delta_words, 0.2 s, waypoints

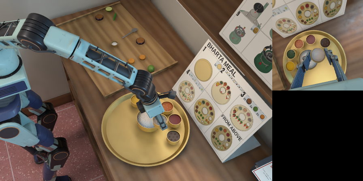R 89 1030 660, 28 95 11, 33 2 -94, 56. Base. Camera 1151, -1 79 62, 100 1 0

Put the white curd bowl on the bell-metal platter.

R right 9 down 14 near 48 tipleft 1 close 6 B500500501
